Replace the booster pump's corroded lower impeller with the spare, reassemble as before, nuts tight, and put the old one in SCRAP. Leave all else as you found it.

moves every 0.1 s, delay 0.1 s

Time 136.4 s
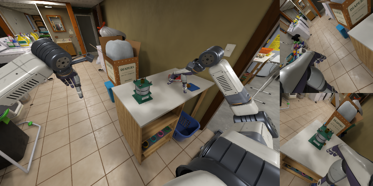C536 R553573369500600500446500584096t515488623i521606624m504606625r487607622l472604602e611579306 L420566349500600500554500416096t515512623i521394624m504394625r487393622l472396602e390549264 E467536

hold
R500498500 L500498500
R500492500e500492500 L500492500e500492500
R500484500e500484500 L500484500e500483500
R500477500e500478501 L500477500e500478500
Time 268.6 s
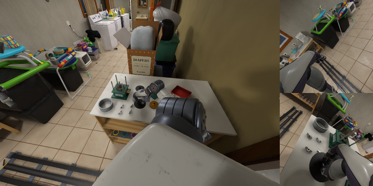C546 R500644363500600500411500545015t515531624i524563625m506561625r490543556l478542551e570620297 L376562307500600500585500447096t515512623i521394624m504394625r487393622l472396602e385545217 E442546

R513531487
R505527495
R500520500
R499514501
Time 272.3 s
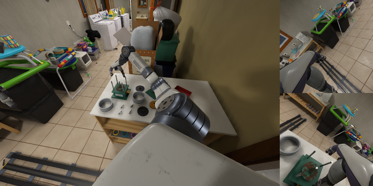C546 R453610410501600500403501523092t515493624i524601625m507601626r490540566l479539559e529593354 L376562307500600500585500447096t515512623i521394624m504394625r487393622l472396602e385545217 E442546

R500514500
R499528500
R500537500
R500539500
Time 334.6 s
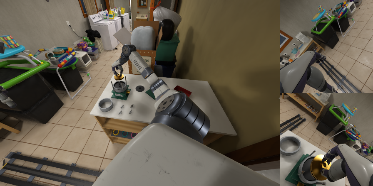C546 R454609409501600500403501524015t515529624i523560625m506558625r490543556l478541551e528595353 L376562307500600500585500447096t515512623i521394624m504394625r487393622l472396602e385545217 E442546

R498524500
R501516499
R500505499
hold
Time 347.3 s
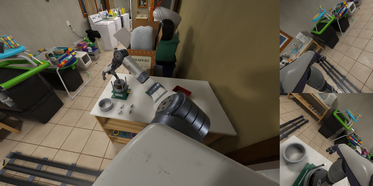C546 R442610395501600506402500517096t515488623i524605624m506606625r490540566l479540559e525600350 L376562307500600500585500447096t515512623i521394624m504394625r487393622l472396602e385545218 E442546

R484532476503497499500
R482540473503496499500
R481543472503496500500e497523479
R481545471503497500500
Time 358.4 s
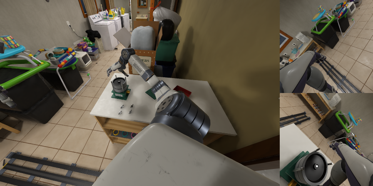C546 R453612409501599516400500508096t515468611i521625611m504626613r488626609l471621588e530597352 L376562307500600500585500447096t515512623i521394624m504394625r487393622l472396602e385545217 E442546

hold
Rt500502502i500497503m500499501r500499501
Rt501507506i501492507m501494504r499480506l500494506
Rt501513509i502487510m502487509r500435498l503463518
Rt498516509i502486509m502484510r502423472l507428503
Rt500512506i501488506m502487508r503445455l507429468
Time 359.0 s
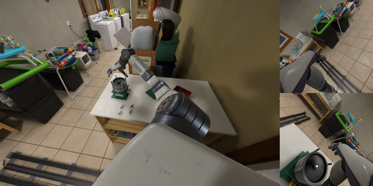C546 R453612409501599516400500508096t516475617i522618618m505619617r487595616l472608599e530597352 L376562307500600500585500447096t515512623i521394624m504394625r487393622l472396602e385545217 E442546

Rm501493504l505460458
Rt501503501r501496485l501491472
Rl500501490
Rr500500498l500501495
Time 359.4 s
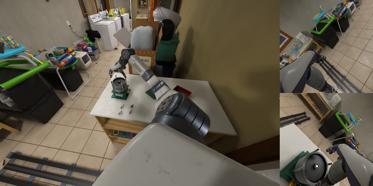C546 R453612409501599516400500508096t515488623i523606624m506607625r490540571l478538565e530597352 L376562307500600500585500447096t515512623i521394624m504394625r487393622l472396602e385545217 E442546

Rr500500496l501501497
hold
hold
R507495500499502500500t500510501i500492501m500494500
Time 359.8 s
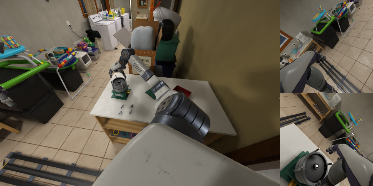C546 R453612409501599516400500508096t515488623i523606624m506607625r490540567l479539560e530597352 L376562307500600500585500447096t515512623i521394624m504394625r487393622l472396602e385545217 E442546

R517491501499504500500t500517501i500484501m500488500
R532492502499508501500t500516501i501485501m500488500
R544498502498511501500t500514500i501487500m500488500
R552501502497513501500t500507500i500495500m500488500e535508486
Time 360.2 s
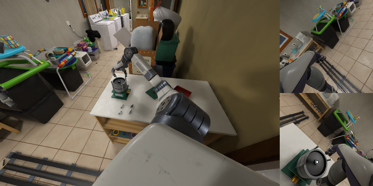C546 R460609409502599515401500514075t515503624i523591625m506596625r490540567l479539560e536597351 L376562307500600500585500447096t515512623i521394624m504394625r487393622l472396602e385545217 E442546

R554503502497514501500t500505500i500495500m500489500e532511482
R553509502497514501500i500496500m500495500
R551516502497514501500t500502500i500498500m500499500
R548523502497513501500t500511499i499495500m500496499r500500498l500500498
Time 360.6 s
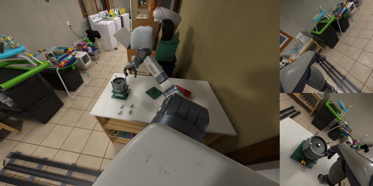C546 R483611410502599510406498534057t515511624i524583625m506583625r490540567l479539560e550601344 L376562307500600500585500447096t515512623i521394624m504394625r487393622l472396602e384545217 E442546

R546529503497512501500t500504500i500497500m500497500r500500499l500500499
R544532503497511500500t500498500i500499500m500499500l500499500
R544533502498511500500i500502500
R544534502498511501500l500500501
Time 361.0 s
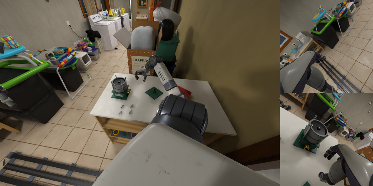C546 R503622411501600506413498550049t515516624i524580625m506580625r490540566l479539559e558608333 L376562307500600500585500447096t515512623i521394624m504394625r487393622l472396602e384545217 E442546

R543533502498511501500i500501500
R544534502498512500500
R542532502498511500500
R537528502498509500500
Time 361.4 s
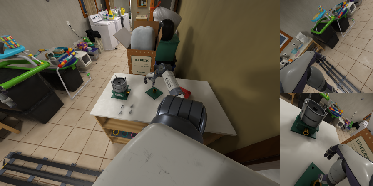C546 R522637411501600502423499564053t515513624i523581625m506581625r490540566l478539560e562614323 L376562307500600500585500447096t515512623i521394624m504394625r487393622l472396602e384545217 E442546

R530523501498508500500
R516513500
R505504500
hold
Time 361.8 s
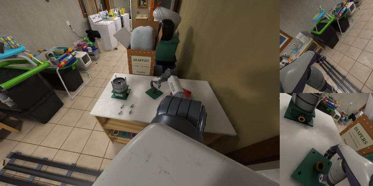C546 R534646411500600500431500572053t515513624i524581625m506581625r490540566l478539560e564616318 L376562307500600500585500447096t515512623i521394624m504394625r487393622l472396602e384545217 E442546

hold
R499509500500503500500t500505500i500495500m500495500
R499519500500505500500
R499522500500504501500t500505500i500495500m500495500
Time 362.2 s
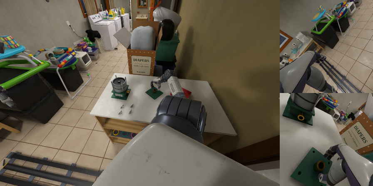C546 R534649411500600500433500574048t515515624i524578625m506578625r490540566l478539560e564616317 L376562307500600500585500447096t515512623i521394624m504394625r487393622l472396602e385545217 E442546

R499518501t500504500i500495500m500496500
R499515500t500503500i500495500m500496500
R500512499t500503500i500495500m500496500
R500506500t500503500i500495500m500496500
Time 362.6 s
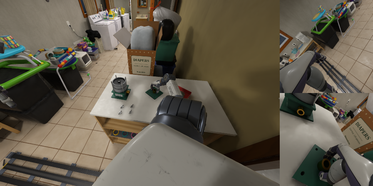C546 R534656411500600500435500576038t515520624i523572625m506573625r490540566l478539560e562619315 L376562307500600500585500447096t515512623i521394624m504394625r487393622l472396602e385545217 E442546

Rt500504500i500495500m500496500
Ri500495500m500496500
Rt499504500i500495500m500496500
Rt499499500i500500499m500496500
Rt500499500i500501499m500496500
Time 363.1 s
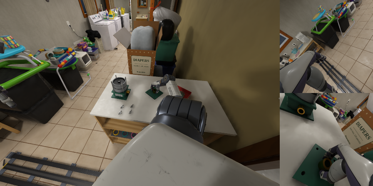C546 R534657411500600500435500576029t515523624i524567626m506566625r490540566l478539560e561619315 L376562307500600500585500447096t515512623i521394624m504394625r487393622l472396602e385545217 E442546

Rm500495500
Rt501506499i500497500m500498499
Rt501514497i499493499m500495498r500501498l501500498
Rt501515497i499492499m500495497r500500497
Rt501517496i499491498m499492497r500500497l501500497
Rr500500497
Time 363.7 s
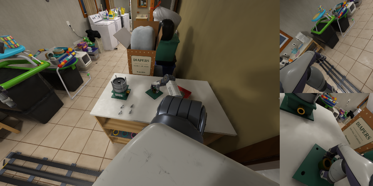C546 R534657411500600500434500576026t515525624i524566625m507564625r490541564l479539558e561619315 L376562307500600500585500447096t515512623i521394624m504394625r487393622l472396602e385545217 E442546

Rt502517496i499490498m500491497r500500497l501500498
Rr500500497l500500498
Ri498490497r500500497l500500498
hold
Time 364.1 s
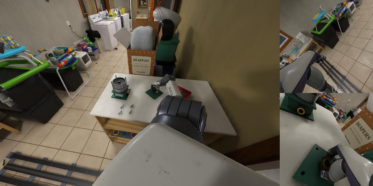C546 R534657412499600500434500576025t515525624i524566626m507564625r490540560l479539555e561619315 L376562307500600500585500447096t515512623i521394624m504394625r487393622l472396602e385545217 E442546

Rr500501497l500501498
R500498500
R500489499
R497478500t503518495m499492497r500501499l500501499
R489467501501498500500t502521494i499489497m499491496
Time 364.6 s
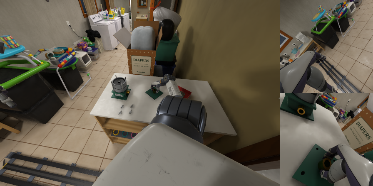C546 R534656411500600499434500575025t515525624i524566625m507563625r490541557l479540552e562619315 L376562307500600500585500447096t515512623i521394624m504394625r487393622l472396602e385545217 E442546

R479462499501495500500t502523493i498488496m499490496r499501499l500501499
R470460498500493500500t502526492i498487496r499501499e495493516
R465459499500492500500r500502499e493492520
R463460500500492500500t502525492
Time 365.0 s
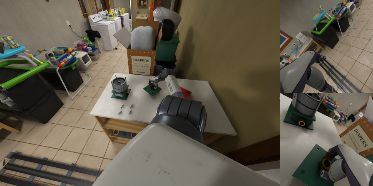C546 R526642411500600500430500571024t516525624i523566625m506563625r490542556l478542551e562616320 L376562307500600500585500447096t515512623i521394624m504394625r487393622l472396602e384545217 E442546

R463461499500492500500m500489495
R463460499500492500500
R462460498500492500500
R463461499500492500500
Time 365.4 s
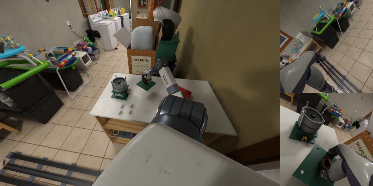C546 R510626411500600500422500563024t516526624i524566625m506563625r490543556l478542551e559611329 L376562307500600500585500447096t515512623i521394624m504394625r487393622l472396602e385545217 E442546

R463463499500492501500
R459466499500491501500
R455472498499490500500
R452481499500490500500
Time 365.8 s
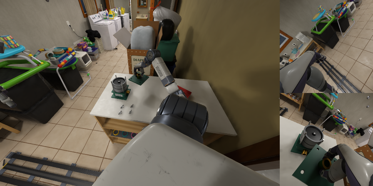C546 R494611411500600500415500552024t516526624i524566625m506563625r490543556l478542551e553603341 L376562307500600500585500447096t515512623i521394624m504394625r487393622l472396602e385545217 E442546

R450489499500489501500
R448494499500488501500e468490517
R449497499500488501500e463493514
R451499498500489501500
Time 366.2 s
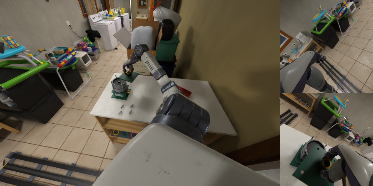C546 R472606411501600500407501538024t516526624i524566625m506563625r490543556l478542551e542596350 L376562307500600500585500447096t515512623i521394624m504394625r487393622l472396602e385545217 E442546

R456500498500491501500t501525492i498486495m500490496
R469505499501493500500
R483510499501496500500
R493508499
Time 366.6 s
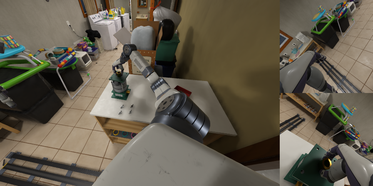C546 R455608410501600500403501524024t515526624i523566625m506563625r490543556l478542551e529594354 L376562307500600500585500447096t515512623i521394624m504394625r487393622l472396602e385545217 E442546

R499501499500500501500
hold
hold
hold
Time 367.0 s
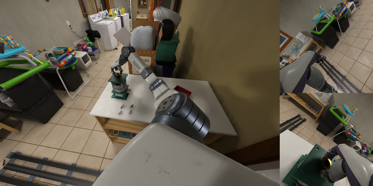C546 R453610410500600500403500523024t515526624i523566625m506563625r490543556l478542551e527595353 L376562307500600500585500447096t515512623i521394624m504394625r487393622l472396602e384545217 E442546

hold
hold
hold
R500497499
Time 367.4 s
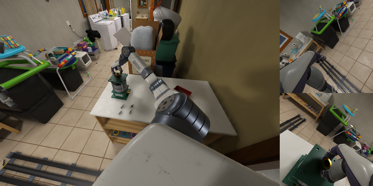C546 R453610410500600500403500523024t515526624i523566625m506563625r490543556l478542551e527595353 L376562307500600500585500447096t515512623i521394624m504394625r487393622l472396602e385545217 E442546

hold
R500497499
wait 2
R501499499499499500500
R501499499499498500500
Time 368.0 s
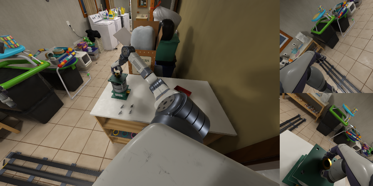C546 R453610410500600500403500523024t515526624i523566625m506563625r490543556l478542551e527595353 L376562307500600500585500447096t515512623i521394624m504394625r487393622l472396602e385545217 E442546

R500499499499498501500
R500500500499498501500
R500501500
R500501499500499500500
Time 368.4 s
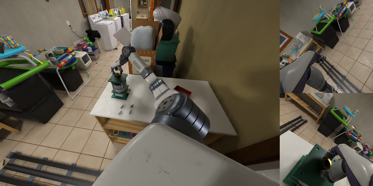C546 R453611410499600498402500521024t515526624i523566625m506563625r490543556l478542551e527595353 L376562307500600500585500447096t515512623i521394624m504394625r487393622l472396602e385545217 E442546

R500502499
R500503499
R500504499
R500504499
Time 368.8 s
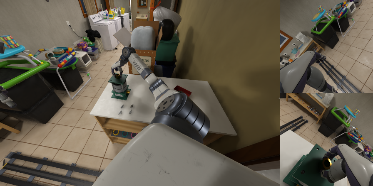C546 R453612410499600498402500520024t515526624i523566625m506563625r490543556l478542551e527595353 L376562307500600500585500447096t515512623i521394624m504394625r487393622l472396602e385545217 E442546

R501503500
R501503500
R500504499
R500504499
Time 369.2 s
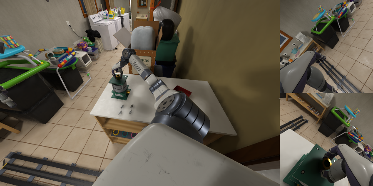C546 R453615410499600498402500520024t515526624i523566625m506563625r490543556l478542551e527596353 L376562307500600500585500447096t515512623i521394624m504394625r487393622l472396602e385545217 E442546

R500503499
R500503499
R500502499
hold
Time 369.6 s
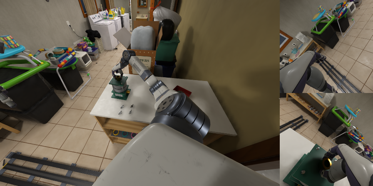C546 R453617410499600498402500520024t515526624i523566625m506563625r490543556l478542551e527597352 L376562307500600500585500447096t515512623i521394624m504394625r487393622l472396602e385545217 E442546

hold
R500500500t500519495i499489497m500493498
Rt500506499i500496499m500498499
R501500499t500499500i500501500m500501500
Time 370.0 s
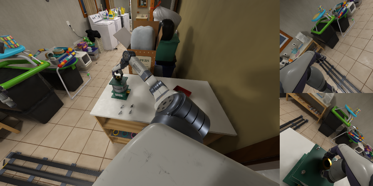C546 R453618410499600498402499520024t515525624i524566625m506564626r490543556l478542551e527597352 L376562307500600500585500447096t515512623i521394624m504394625r487393622l472396602e385545217 E442546

Rt500497500i499503500m500503500
Rt500496500i499505500m500505500
R500498500t500486499i500516499m500518499r500498504l500499501
R500490500t500489500i500512500m500515500l501498505
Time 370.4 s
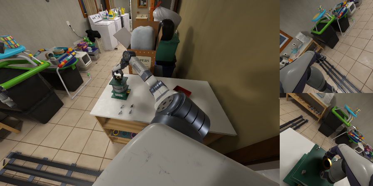C546 R453618410499600499402500520034t515521625i523571625m506569626r490543556l478542551e528598352 L376562307500600500585500447096t515512623i521394624m504394625r487393622l472396602e384545217 E442546

R500479499t500493500m500509500r500498507l500499504
R500471498t500499500i500501500r500499504l500499502
R500470495r500500503l500500502
R501479488r500500502
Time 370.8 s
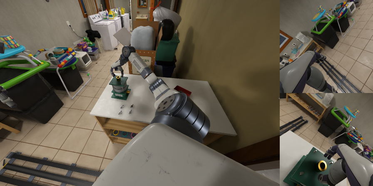C546 R453609410499600499402500520055t515512624i523581625m506581626r490541563l478540555e527595354 L376562307500600500585500447096t515512623i521394624m504394625r487393622l472396602e385545217 E442546

R502491480
R503501471500501500500r500500502l500500502
R504507464
R504515458500501500500r500499501
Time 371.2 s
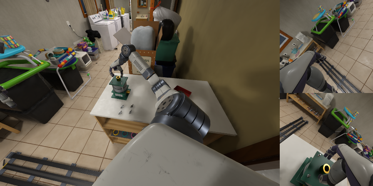C546 R454605400499600499402499521054t515512624i523581625m506581626r490541565l478540558e531596353 L376562307500600500585500447096t515512623i521394624m504394625r487393622l472396602e385545217 E442546

R504522456500502499500r500499501l501500501
R504527458l501499501e518526476
R503530462500501500500
R503534465
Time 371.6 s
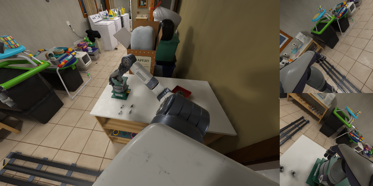C546 R455615382500600500403500523054t515512624i523581625m506581626r490540566l479539559e539605344 L376562307500600500585500447096t515512623i521394624m504394625r487393622l472396602e384545217 E442546

R503535469500501500500
R503539468
R503540468500501500500
R503540468500501500500
